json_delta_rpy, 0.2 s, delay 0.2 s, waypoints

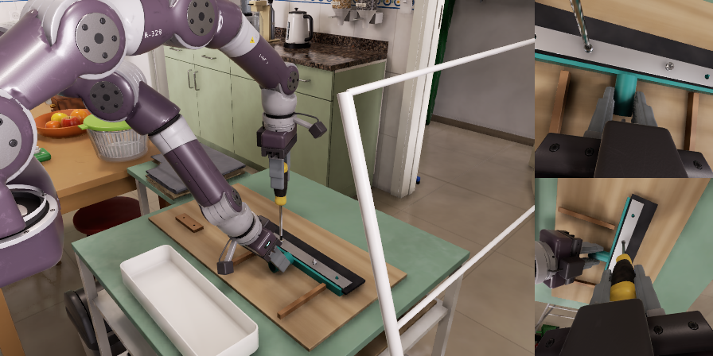R 597 -89 195, 3 1 -100, 87 49 3, 29. L 542 -140 31, 56 -8 -82, -2 -100 9, 28. Base. Camera 21 -712 616, 59 68 -44, 75 -66 -1

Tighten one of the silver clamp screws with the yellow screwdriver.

{"right": {"position": {"x": -1.0, "y": 0.1, "z": -1.5}, "rotation": {"roll": 1.2, "pitch": 0.7, "yaw": -42.3}, "grip": 0.20}, "left": {"position": {"x": -0.1, "y": 0.2, "z": 0.1}, "rotation": {"roll": 0.5, "pitch": 0.3, "yaw": -0.2}, "grip": 0.23}, "base": {"forward": -0.1, "left": -0.2, "turn_left": 0.0}}
